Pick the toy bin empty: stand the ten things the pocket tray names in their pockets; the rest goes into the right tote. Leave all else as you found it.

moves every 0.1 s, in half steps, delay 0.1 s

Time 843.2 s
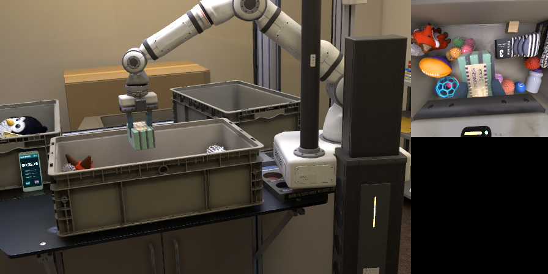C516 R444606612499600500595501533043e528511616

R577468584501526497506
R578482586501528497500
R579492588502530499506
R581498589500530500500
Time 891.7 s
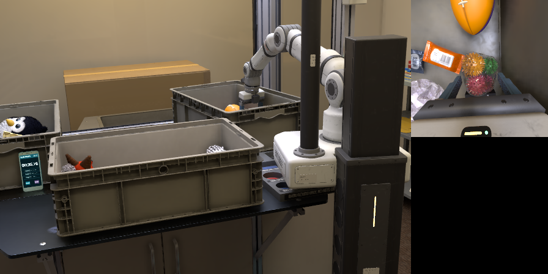C516 R540644798495599515590498544089e572546710

hold
R500496500
R501476497
R502452495
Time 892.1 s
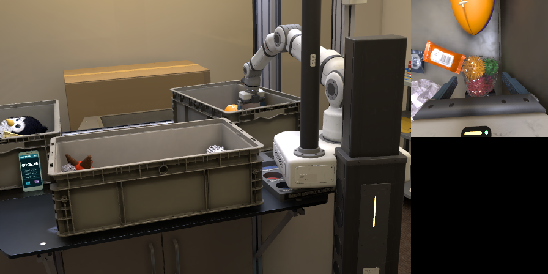C516 R540644798495599515590498544105e572546710

R500430491
R499424487
R492416482
R483410472
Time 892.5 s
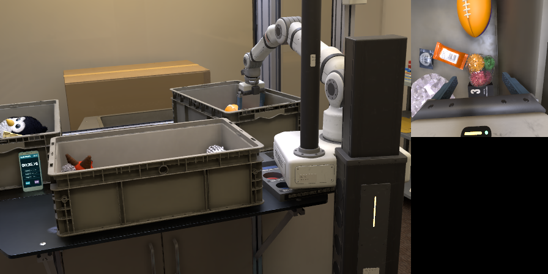C516 R540632797495599515590498544105e573538707

R471404460501500502500
R460406450499500503493
R450416437499500503500
R441432428497500503500
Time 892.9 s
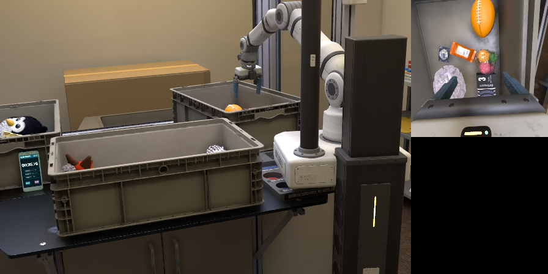C516 R535613789494599515590499544105e572524699

R433456418498500505500
R426476413498500505500
R424492409498500505500
R423498407498502505500
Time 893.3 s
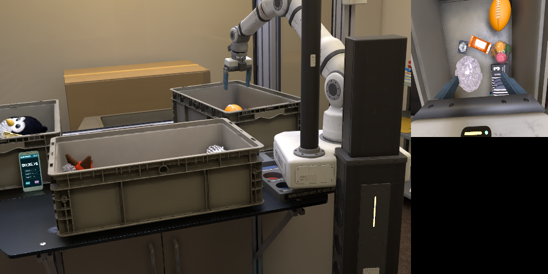C516 R521603773491599515590502544098e568512688

R424500409499502507500
R424498409499500507500
R424498409496500506500
R423498407496500506500
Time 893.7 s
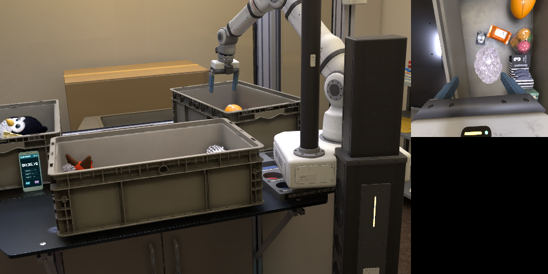C516 R506603755487598514590506543098e563505678

R423500407499500507500
R423498407499500507500
R424498409498502505500
R422498410496502506500
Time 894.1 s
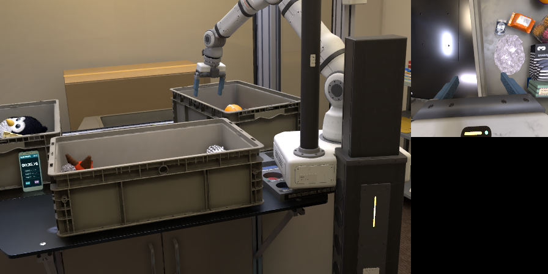C516 R490603736483598513590510543098e558502669

R422498410497500508500
R424498409499500507500
R424498409499500507500
R424500409498500505500
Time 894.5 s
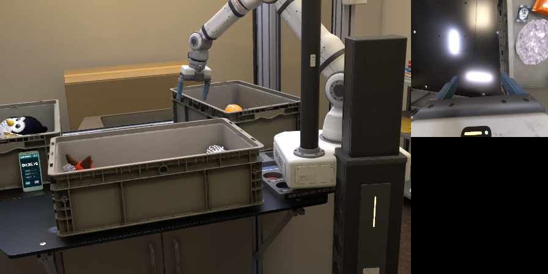C516 R475603717479597512590514542098e552501660

R424500409496500506500
R424498409499500507500
R424498409499502507500
R423498407499502507500
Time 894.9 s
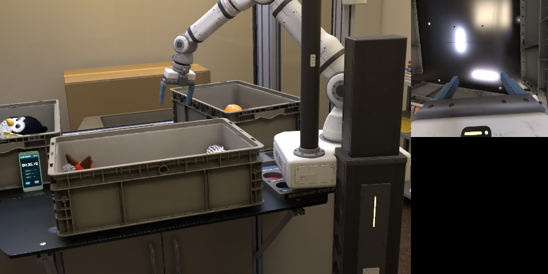C516 R459603698475596511589519541098e546501652

R424498409497500508500
R422498410497500508500
R424500409
R424498409498500505500
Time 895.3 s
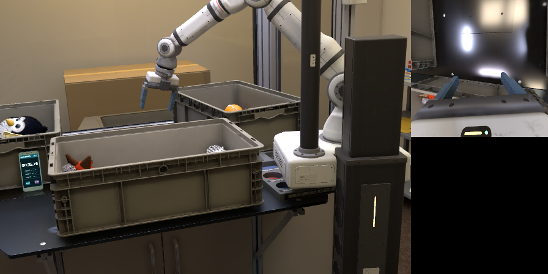C516 R444602679470595510588523540098e539504645

R424500409499500507500
R422498410497500508500
R422498408497500508500
R422498408499500507500
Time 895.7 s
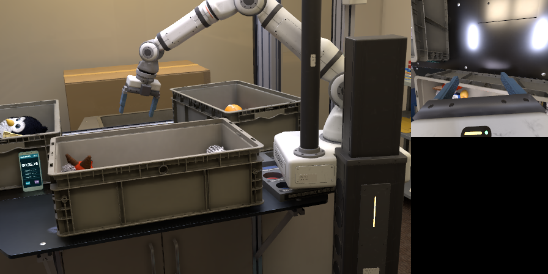C516 R428602661467594509588527540098e531509637

R424498409499500507500
R424498409499500507500
R424502409496502506500
R424506409497502508500
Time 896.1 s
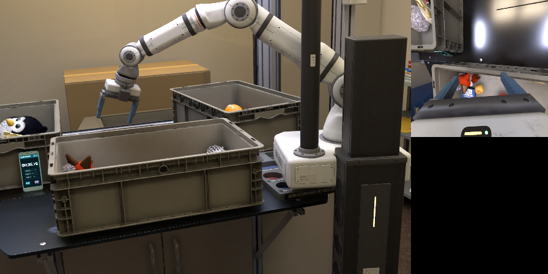C516 R413602642463593508587531539098e523518629

R429524415
R436546426498500505500
R451574445498500505500
R469586466
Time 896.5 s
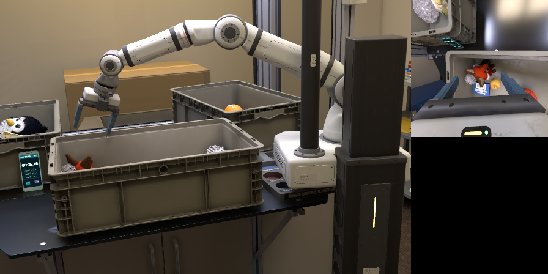C516 R399607624460591507586535538098e513533621

R486578484
R495558494
R497532499
R500514500
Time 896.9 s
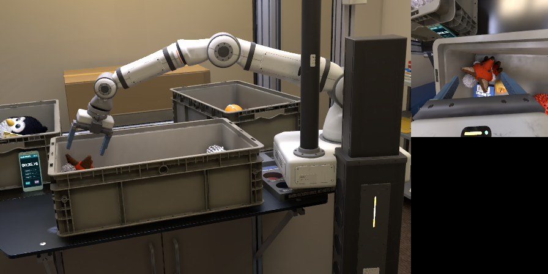C516 R394622619459591507585536538098e509544618

R501502502
hold
hold
hold
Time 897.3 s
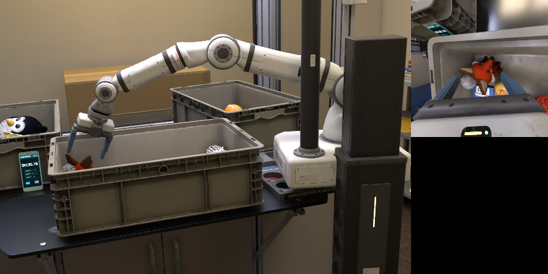C516 R394624619458591507585536538098e509545618

R497520499
R496540500
R491554500
R487550501
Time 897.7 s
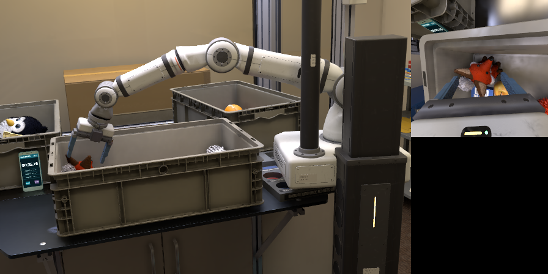C516 R394629619458591507585536538098e508548618

R487544501
R486536502
R484532503
R486528504
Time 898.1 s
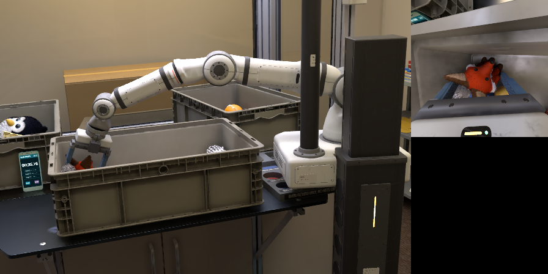C516 R391638620458591507585536538098e505558618

R492518501
hold
hold
R500500500500498500460
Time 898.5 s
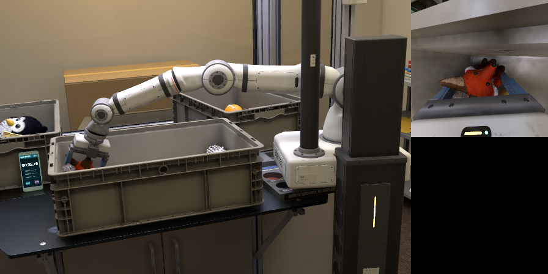C516 R390641620458591507585536538098e504565619

R500500500500498500460
R501500502500500500460
R500498500500500500460
R500500500500500500460
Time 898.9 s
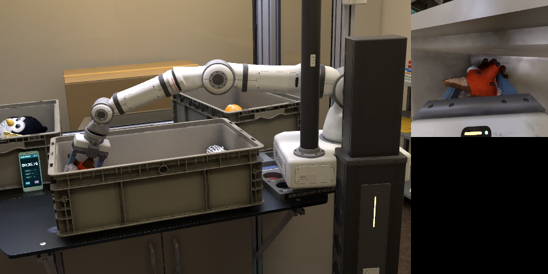C516 R390641620458591506585536538072e504564619

R500502500500500500490
R500500500500500500490
R500500500500500500490
R500502500500500500490
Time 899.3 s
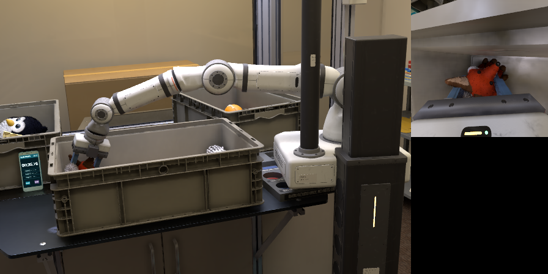C516 R389640620458591506585536538060e504564619

R502502499500500500490
R502500499500500500490
R500500500500500500490
R500502500500500500490
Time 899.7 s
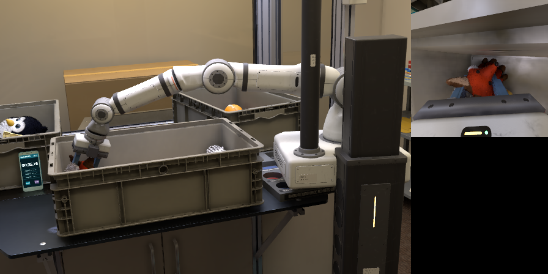C516 R390640620458591506585537538050e504564619

R500502500500500500490
R500500500500500500490
R500500500500500500490
R500502500500500500490
R500498500
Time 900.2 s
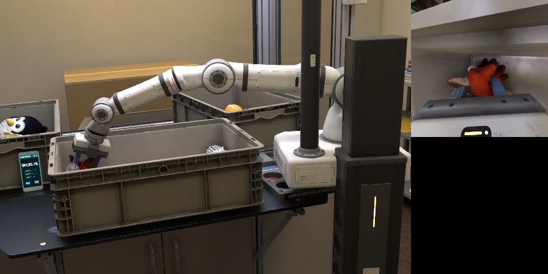C516 R390641620458591506585537538047e504564619

R503480497
R507456492
R510434489
R512422488
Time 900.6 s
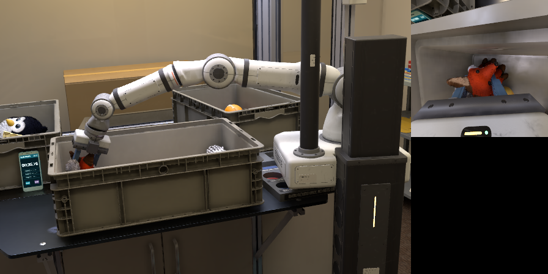C516 R390635619458590506585537538047e505560618

R509412490
R506400493
R504388498
R503382503
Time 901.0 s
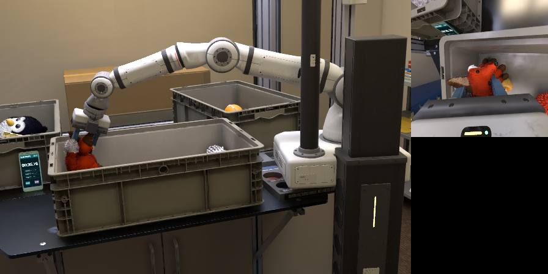C516 R392617617458590506585537538047e508547617

R510384517504496498500
R520394535508492499500
R535416563513488499500
R547444586517482499500
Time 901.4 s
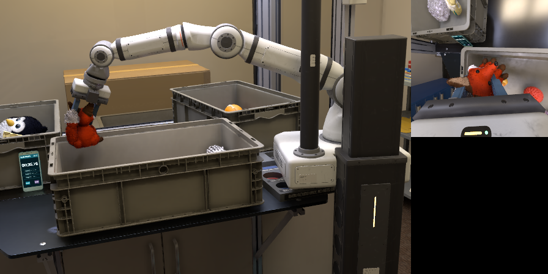C516 R395594622458590508583535543047e512537619

R556472600521478497500
R558488605522478495500
R558498605522478495500
R559500607522478495500
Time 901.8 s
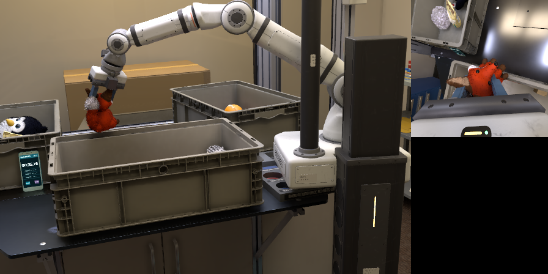C516 R405589642458590514576526559047e521521626

R561500606522478495500
R559498607522478495500
R558498605524478494500
R558498605523478492500
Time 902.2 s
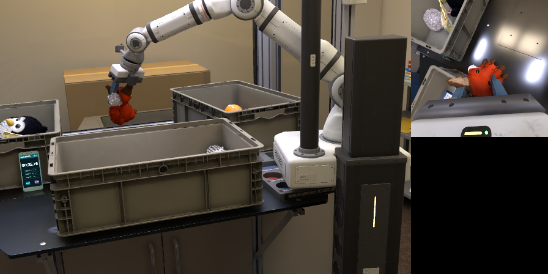C516 R417589664458588521566514574047e529511634

R558498605523478492500
R558498605521478493500
R558498605521480493500
R559498607523480492500
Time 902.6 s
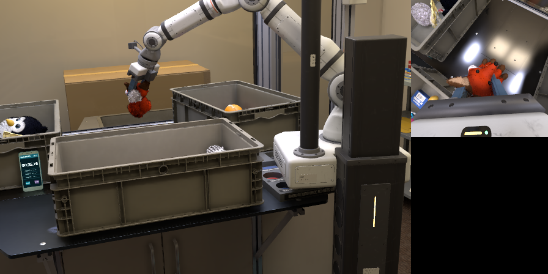C516 R429589686458586528554499584047e536506642

R558498605522480490500
R558498605522478490500
R558498605522478490500
R559496607522480490500
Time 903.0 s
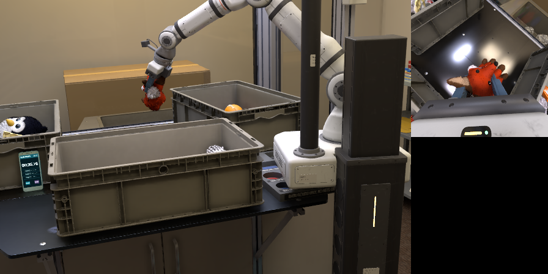C516 R441589708459584535540482590047e542503649

R558498605522480490500
R558498605524480489500
R558498605523480488500
R558498605521480488500
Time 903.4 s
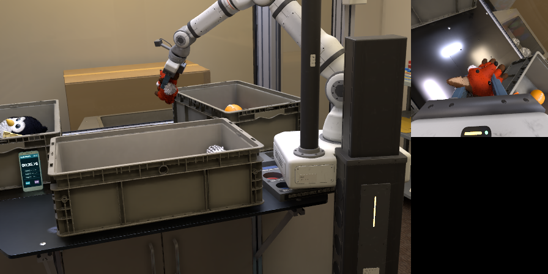C516 R452588730459581542525466591047e547503657

R558498605521480488500
R559498607523482488500
R558496605523482488500
R558498605522482486500
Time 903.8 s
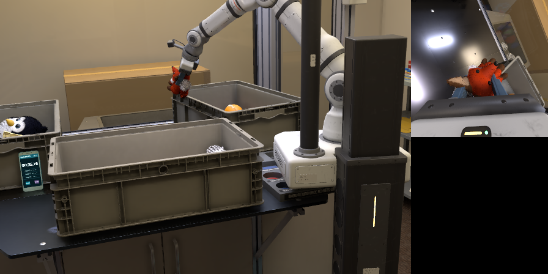C516 R464588752460578548508451587047e552504666

R558498605522480486500
R558498605522482486500
R558502605520482487500
R557510604520484487500
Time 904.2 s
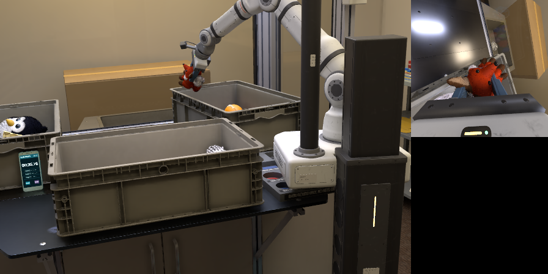C516 R476588773460574554492438578047e556508675

R554526601517488488500
R547544591514490492500
R530566576508494494500
R512584560505496498500
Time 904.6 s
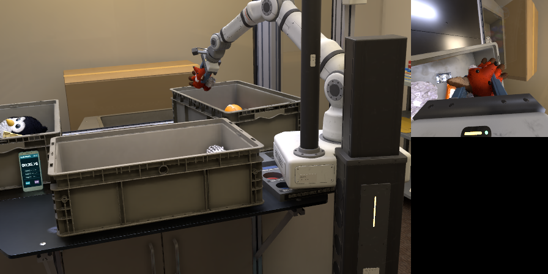C516 R486595793460571558480432570047e558516686

R491594543
R480598533
R475598527
R477598526
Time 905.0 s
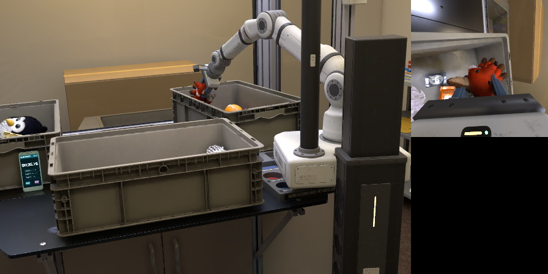C516 R484614802461571558479431569047e555532696

R477598526
R477594526
R479580521
R483564516
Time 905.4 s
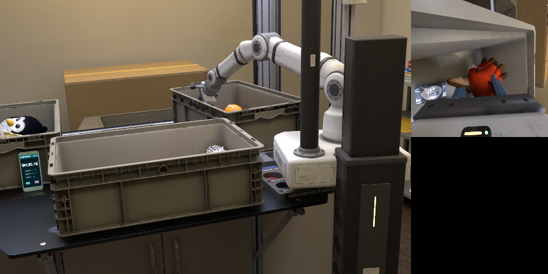C516 R479634807461571558479431569047e551552702

R489548514
R491538510
R494520507
R498506501
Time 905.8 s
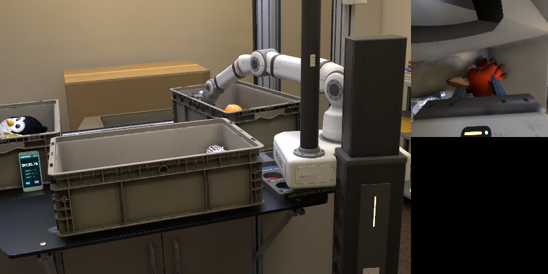C516 R477644810460571559479431569047e549567704

hold
hold
R500502500500500500530
hold
hold
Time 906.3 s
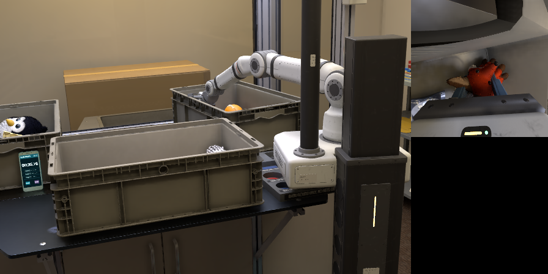C516 R477644810460570559479431569047e549568704

hold
hold
hold
R502494499
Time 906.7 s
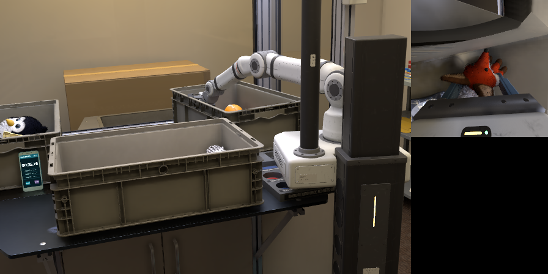C516 R477644810460570559479431569077e549569704

R507478490
R513456481
R516438473
R517430468
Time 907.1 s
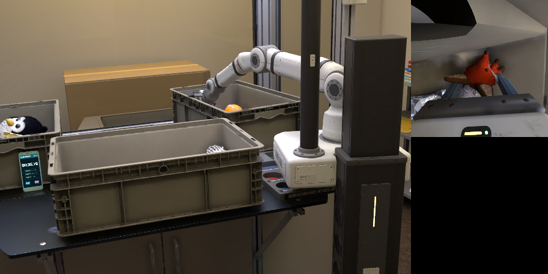C516 R478640808460570559479431569077e549561703

R514418467499500498500
R509406467
R505396467497500499500
R501392467495500498500
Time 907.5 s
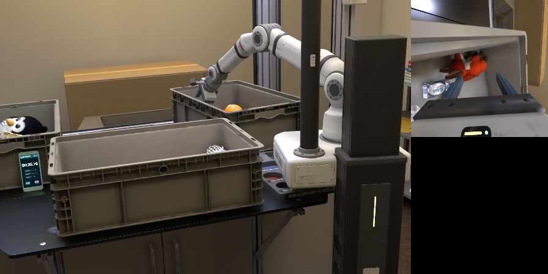C516 R481624802461570559479431569077e552541698

R497392460495500498500
R496398447494500496533
R495416425489500494500
R492436409486500493500
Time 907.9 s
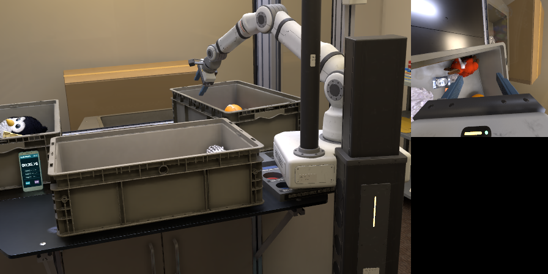C516 R481603794461573557478433571077e554525690

R492464394481502491500
R492484383480502489500
R492498379478500490500
R492502379478500490500
